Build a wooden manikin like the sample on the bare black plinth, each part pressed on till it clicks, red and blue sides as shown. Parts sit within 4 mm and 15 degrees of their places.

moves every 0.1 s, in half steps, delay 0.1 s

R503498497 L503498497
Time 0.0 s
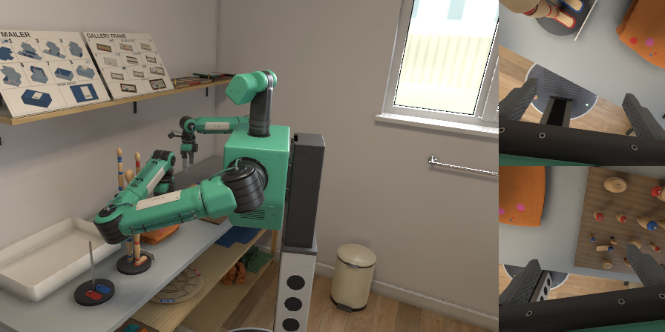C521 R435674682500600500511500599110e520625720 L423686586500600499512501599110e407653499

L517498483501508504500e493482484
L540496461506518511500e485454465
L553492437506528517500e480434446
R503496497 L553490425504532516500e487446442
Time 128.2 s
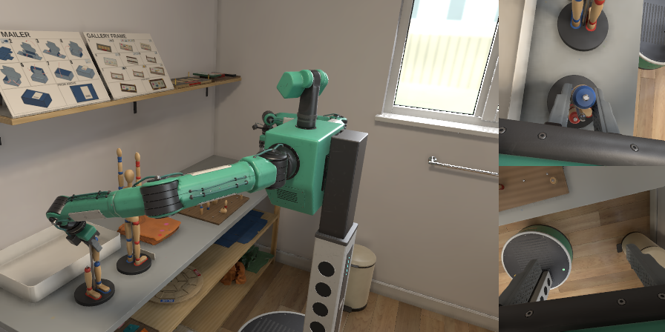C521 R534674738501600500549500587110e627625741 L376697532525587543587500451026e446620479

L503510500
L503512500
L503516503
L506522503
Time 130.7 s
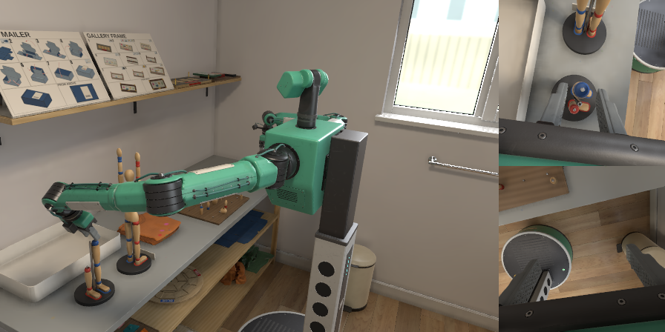C521 R535674738501600500549500587110e627624741 L376683532522586546590500457037e449616475

L589520553503482500500
L596542526501486499500
L599550506500490500500
L603554493499492501500
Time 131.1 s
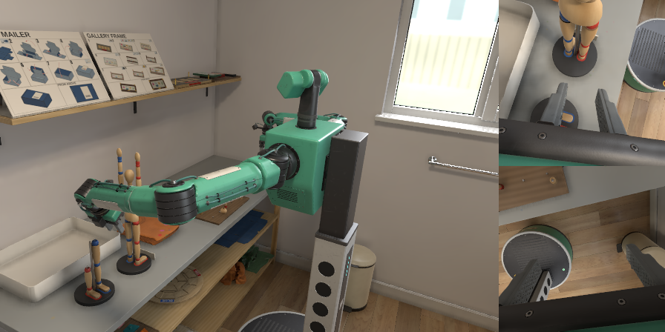C521 R535674738501600500549500587110e627625741 L393685543516586549595500468037e459618466

L603552490497494500500
L603550490497494500500
L605546492497494500500
L605542495499494501500
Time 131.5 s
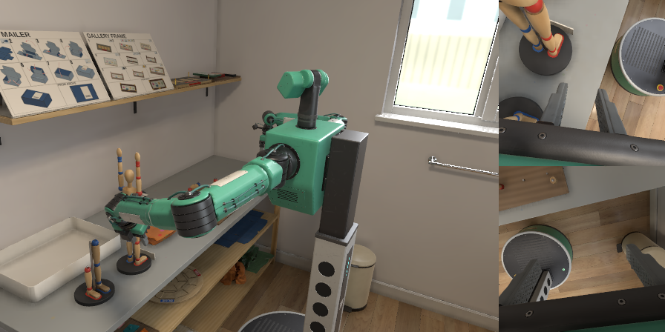C521 R535674738501600500549500587110e627625741 L414697542513587548596500474037e472620456

L605540497500492500500e558504473
L605538497499492499500e555506476
L593532500497494500500
L557518500
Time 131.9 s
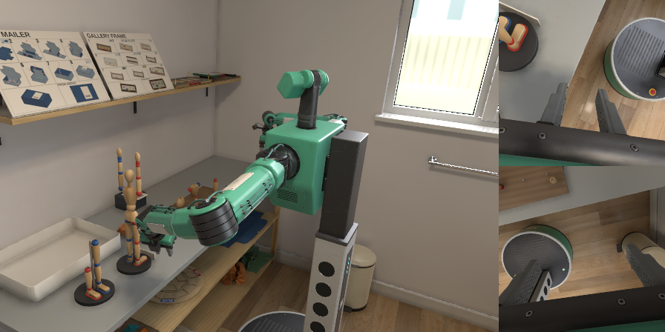C521 R535674738501600500549500587110e627625741 L436706541510587547598500479037e485621450

hold
L501500499501500499500
hold
hold
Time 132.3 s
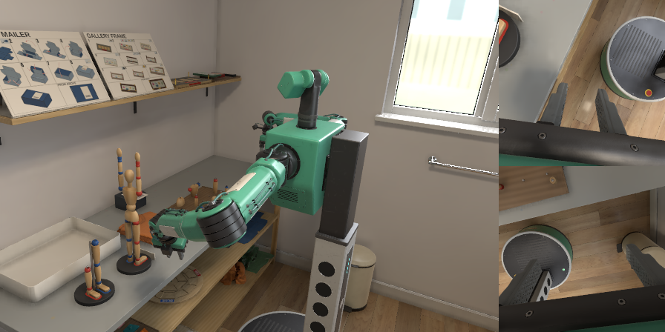C521 R535674738501600500549500587110e627625741 L443708542509588547598500480037e488621448

L504498499
hold
B499500498
B498498490
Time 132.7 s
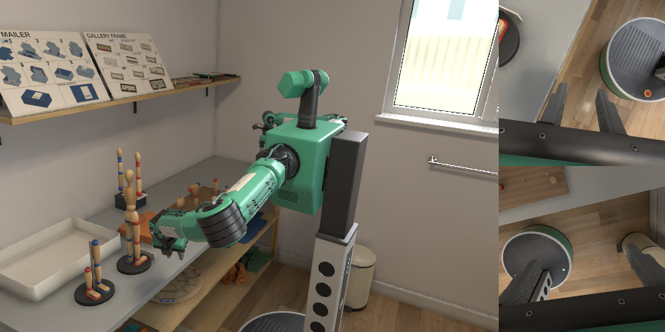C521 R535674738501600500549500587110e627625741 L443708541510588547598500480037e488621448

B495496478
B492494466
L504496501 B489492455
B487491445
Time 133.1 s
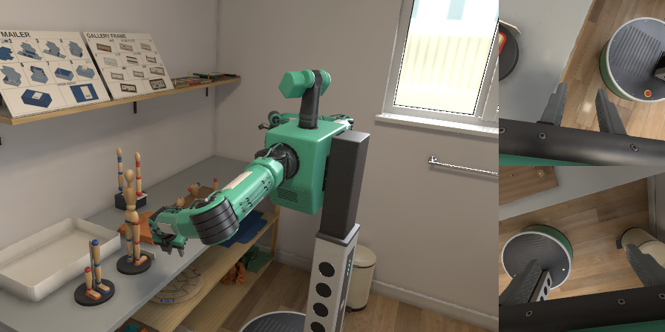C521 R545674740501600500554499584110e638625738 L443709549513588547597499475037e482621454

B485490436
B484489430
B482488424
B481487421
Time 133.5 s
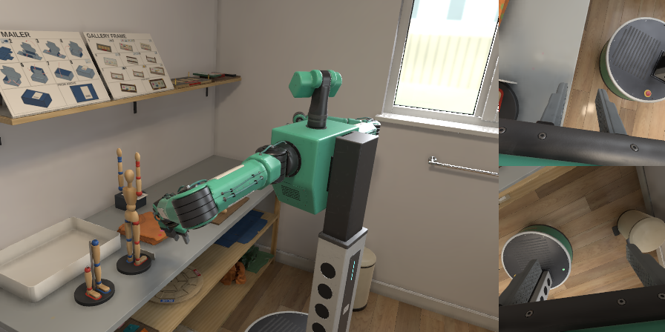C521 R581674742501600500568500574110e672625724 L445708573521588544591500458037e467621472

B481487419
B481487419
B482488423
B482488425
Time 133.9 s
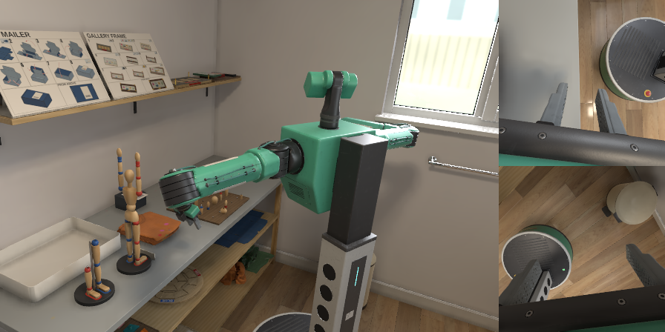C521 R626674736500600500583500556110e710625697 L455708603530588538578500438037e453621499

B484489431
B486490439
B488491448
B490493459
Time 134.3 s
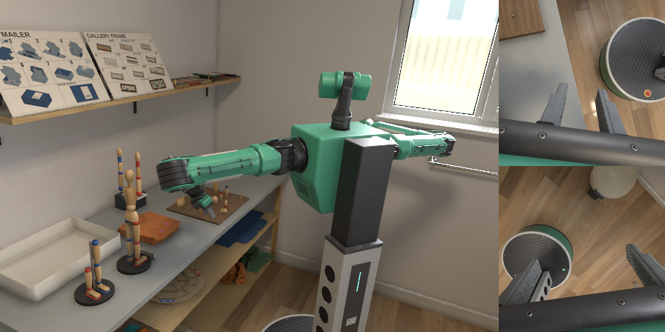C521 R663674722500600500593500538110e737625667 L469708626537588531564500423037e445621525

B493495470
B496497482
hold
hold
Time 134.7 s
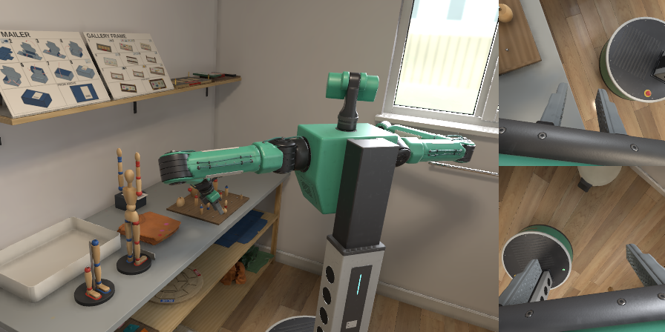C521 R679674713500600500596500529110e748625651 L477708635540588527557500418037e444621538

hold
hold
hold
L494492534496492507504
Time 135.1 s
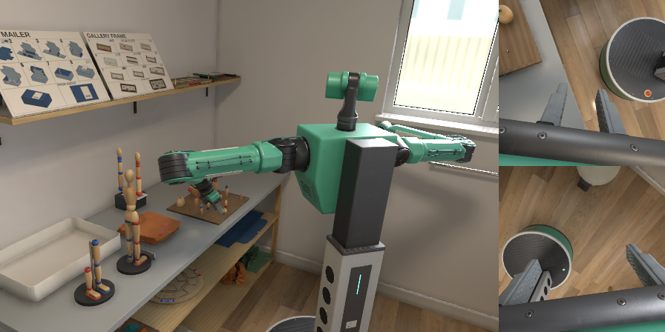C521 R679674713500600500596500529110e748625651 L477708636540588527557499418037e444621538

L486488571491484514500
L480488596487478518500
L480490602484474518500
L483494605484474518500
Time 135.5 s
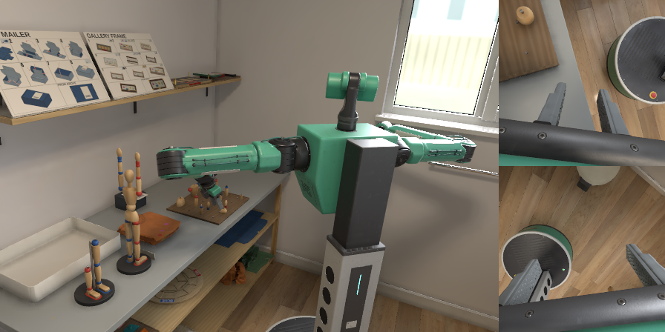C521 R679674713500600500596500529110e748625651 L474707648530592525565500424041e439621550

L486500602482474518500e480496641
L488508602482474518500e490492648
L490514603482476518500e502492656
L493522600483478514500e514498647
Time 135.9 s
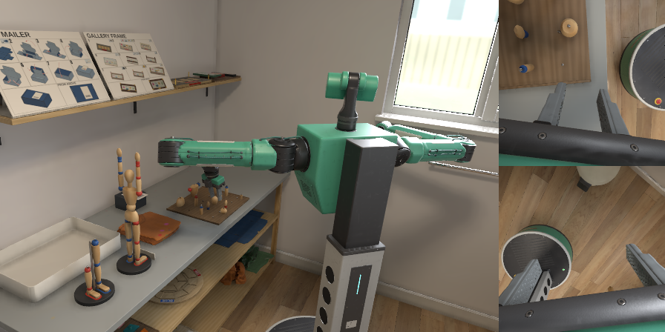C521 R679674713501600500596500529110e748625651 L470707670514598516578499437041e435620579

L494524602486478511500e524504640
L494520599490482507500e529508623
L491514602494484506500e534508610
L487502603501488501500e532510586
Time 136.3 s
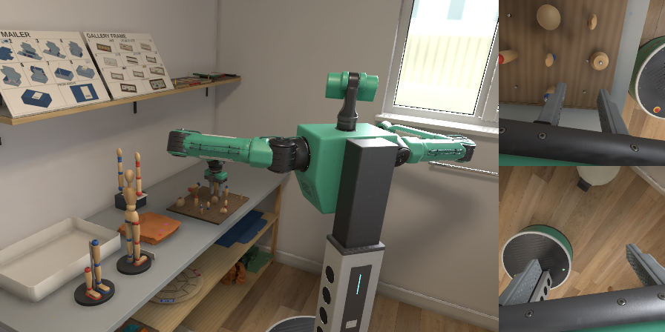C521 R679674713501600500596500529110e748625651 L469712692504600506587500450041e439620608

L483490605508490497500e531512574
L478478606516494493500e527510558
L477472602520496492500e524510547
L474464605524498490500
